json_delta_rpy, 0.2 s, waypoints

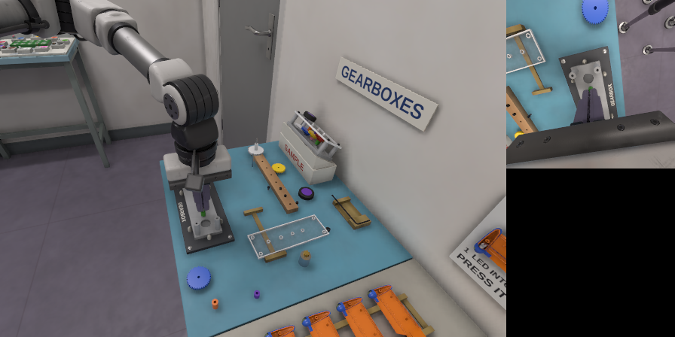R 522 -270 54, 0 0 -100, -75 66 0, 2. Base. Camera 241 -512 444, 70 33 -63, 47 -88 5

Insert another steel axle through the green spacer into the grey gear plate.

{"arm": {"position": {"x": 0.0, "y": 0.0, "z": -1.1}, "rotation": {"roll": 0.0, "pitch": 0.1, "yaw": 0.0}, "grip": 0.12}}
